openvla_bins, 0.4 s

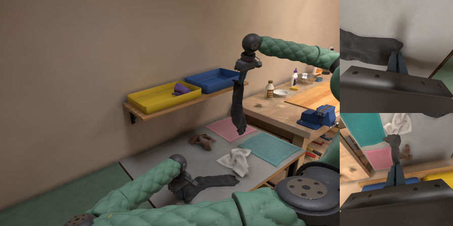R 381 -168 1189, -6 81 58, -81 30 -50, 3. L 59 406 1081, 13 87 48, -78 39 -49, 4. Camera 856, -6 -90 -43

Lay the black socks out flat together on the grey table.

128 128 128 128 128 128 7 130 109 121 102 109 155 0
